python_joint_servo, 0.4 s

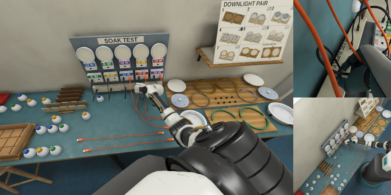R joints 19 21 72 48 -35 -102, 615 -389 53, 70 -43 -57, 50 86 -3, 0, tips 15 37 124, 16 57 126, 7 44 65, -10 41 58, -21 41 53. Torso joints 438. Base. Head -36 50. Camera 54 -49 717, 52 -38 -77, -59 -81 0
arm.servo_j([0.323, 0.368, 1.264, 0.845, -0.602, -1.777])
arm.gripper.move(0.000)
arm.move_thumb(0.015, 0.037, 0.124)
arm.move_index(0.016, 0.057, 0.126)
arm.move_middle(0.007, 0.044, 0.065)
arm.move_ring(-0.010, 0.041, 0.058)
arm.move_little(-0.021, 0.041, 0.053)
torso.move(0.438)
base.move(0.000, 0.000, 0.000)
head.move(-0.629, 0.868)

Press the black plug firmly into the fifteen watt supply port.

arm.servo_j([0.355, 0.374, 1.219, 0.878, -0.598, -1.817])
arm.move_thumb(0.019, 0.070, 0.107)
arm.move_index(0.023, 0.022, 0.107)
arm.move_middle(0.007, 0.045, 0.063)
arm.move_ring(-0.010, 0.043, 0.056)
arm.move_little(-0.022, 0.042, 0.051)
